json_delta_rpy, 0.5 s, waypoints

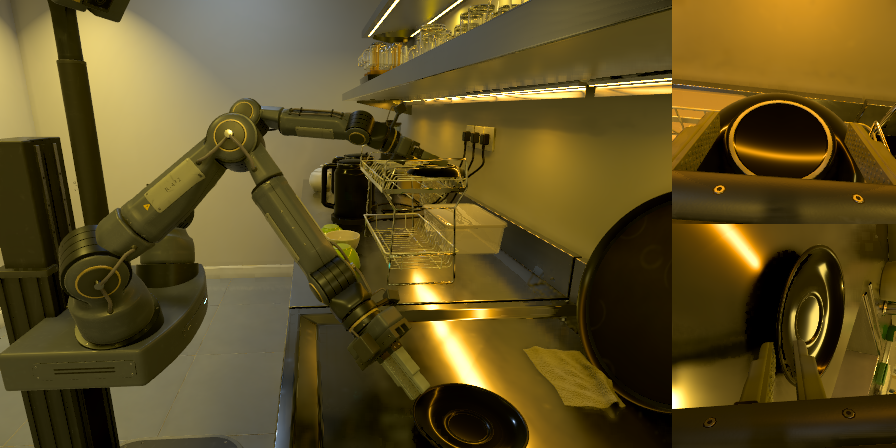R 621 -377 17, 57 -57 -60, 42 -42 80, 15. L 793 168 312, 92 3 -39, 3 -100 0, 110. Camera 463 -937 446, 5 96 -27, 100 -6 -1

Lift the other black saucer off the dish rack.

{"right": {"position": {"x": -20.3, "y": 19.6, "z": 66.9}, "rotation": {"roll": 0.0, "pitch": 0.0, "yaw": -0.1}}, "left": {"position": {"x": 3.3, "y": 0.2, "z": -4.5}, "rotation": {"roll": 0.0, "pitch": -0.2, "yaw": 0.0}}}
